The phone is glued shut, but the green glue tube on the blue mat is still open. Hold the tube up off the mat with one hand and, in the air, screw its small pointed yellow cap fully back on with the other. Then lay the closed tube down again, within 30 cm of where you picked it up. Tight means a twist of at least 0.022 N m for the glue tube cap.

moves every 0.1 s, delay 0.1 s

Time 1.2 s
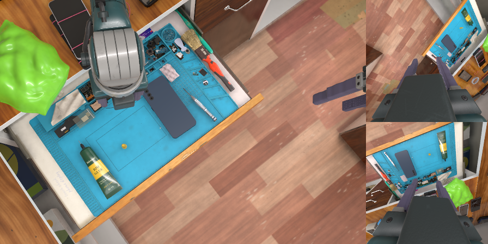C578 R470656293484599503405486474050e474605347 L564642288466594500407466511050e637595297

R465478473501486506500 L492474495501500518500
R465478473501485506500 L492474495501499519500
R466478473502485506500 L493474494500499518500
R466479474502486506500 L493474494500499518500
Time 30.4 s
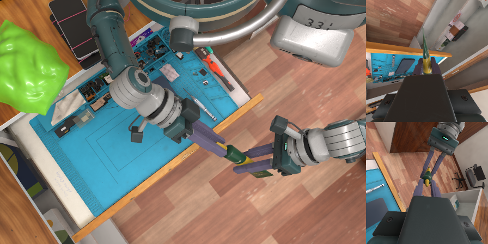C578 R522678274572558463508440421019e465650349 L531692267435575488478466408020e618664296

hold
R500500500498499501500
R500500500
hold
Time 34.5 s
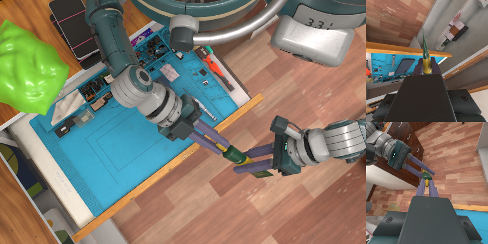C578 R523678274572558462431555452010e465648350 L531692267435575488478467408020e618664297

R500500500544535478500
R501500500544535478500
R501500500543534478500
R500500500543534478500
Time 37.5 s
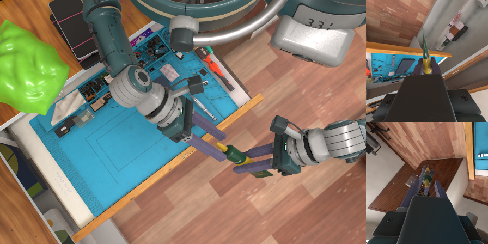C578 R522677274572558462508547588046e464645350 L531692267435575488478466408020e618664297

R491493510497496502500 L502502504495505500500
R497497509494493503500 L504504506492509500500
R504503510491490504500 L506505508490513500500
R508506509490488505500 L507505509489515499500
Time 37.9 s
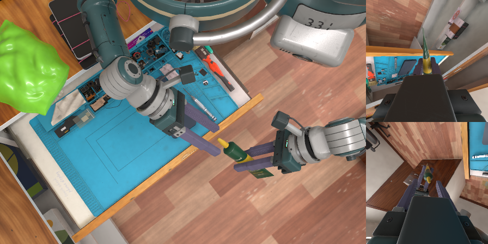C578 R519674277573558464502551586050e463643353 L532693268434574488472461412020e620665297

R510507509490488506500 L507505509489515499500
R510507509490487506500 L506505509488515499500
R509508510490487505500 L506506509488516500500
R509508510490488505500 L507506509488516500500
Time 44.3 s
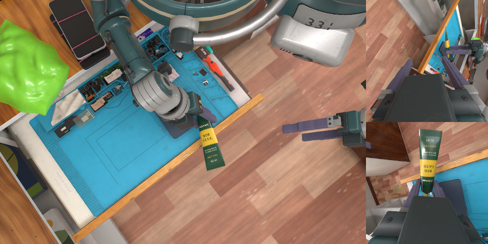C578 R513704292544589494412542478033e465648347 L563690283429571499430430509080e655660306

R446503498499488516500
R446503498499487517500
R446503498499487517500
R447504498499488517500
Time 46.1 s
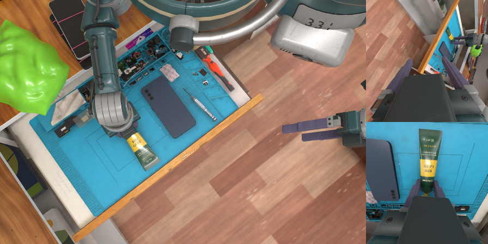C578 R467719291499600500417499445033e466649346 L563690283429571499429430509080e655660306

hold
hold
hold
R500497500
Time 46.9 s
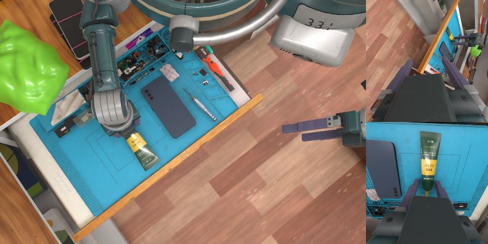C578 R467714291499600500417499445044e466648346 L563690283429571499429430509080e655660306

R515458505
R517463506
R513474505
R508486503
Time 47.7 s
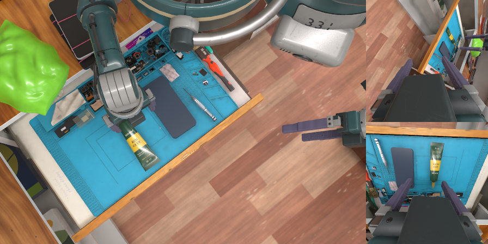C578 R474696293499600500417499445080e464642348 L563690283429571499429430509080e655660306

hold
hold
hold
hold
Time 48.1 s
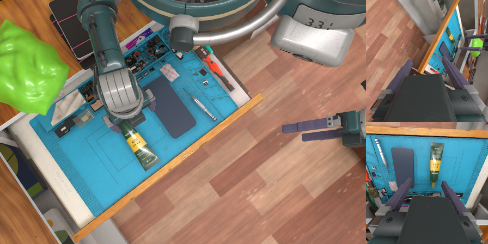C578 R474696293499600500417499445080e464642348 L563690283429571499429430509080e655660306

hold
hold
hold
hold
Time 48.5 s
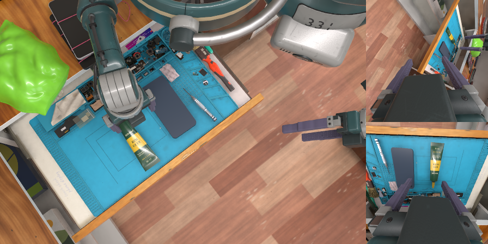C578 R474696293499600500417499445080e464642348 L563690283429571499429430509080e655660306

done
